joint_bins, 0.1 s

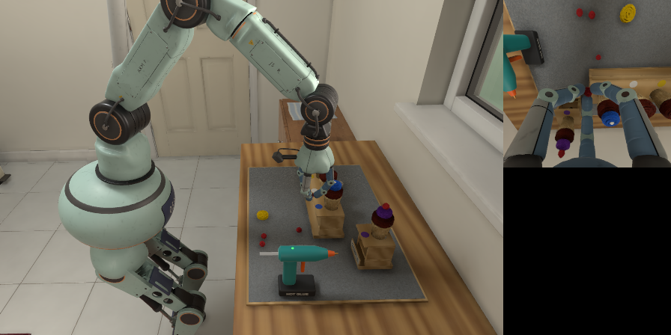R joints 18 26 98 5 48 -78, 469 -154 936, 0 2 -100, 54 84 1, 11, tips 0 -12 146, 13 7 146, -12 7 146. Torso joints 259. Base. Camera 305 -843 1487, 1 83 -56, 100 -3 -3

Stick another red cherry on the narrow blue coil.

121 133 111 125 139 137 0 128 128 128 128 128 128 128 128 128 128 128 128 128
